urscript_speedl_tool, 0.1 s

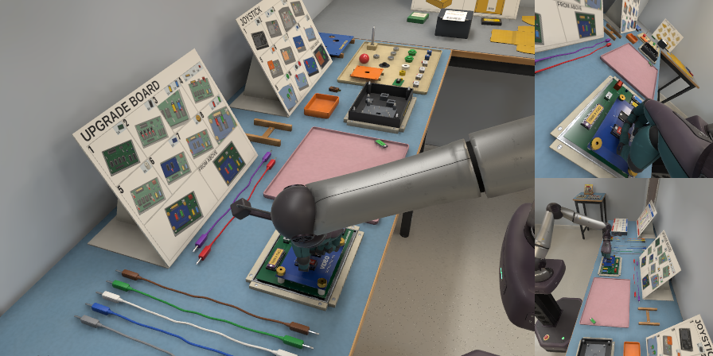R 55 658 671, 0 100 0, 34 0 94, 0, tips 17 40 106, 19 50 107, 7 45 65, -10 42 57, -22 41 52. Base. Camera 693, -2 57 82, 100 3 0

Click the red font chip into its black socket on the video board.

speedl(in_tool([0.000, 0.002, 0.020, 0.00, 0.00, 0.00]), a=5)
rq_move(255)
set_thumb([0.000, 0.000, 0.000])
set_index([0.000, 0.000, 0.000])
set_middle([0.000, 0.000, 0.000])
set_ring([-0.009, 0.000, -0.015])
set_little([0.000, 0.000, 0.000])
set_base([0.000, 0.000, 0.00])
